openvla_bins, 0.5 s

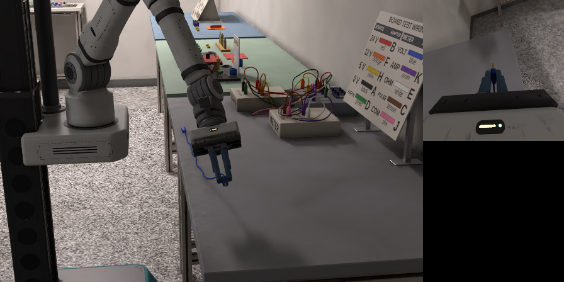R 27 77 1343, 19 85 -50, -98 20 -2, 11. Base. Camera 590, -1 -95 -32

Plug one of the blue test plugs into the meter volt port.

155 59 177 152 178 80 1 128 128 128
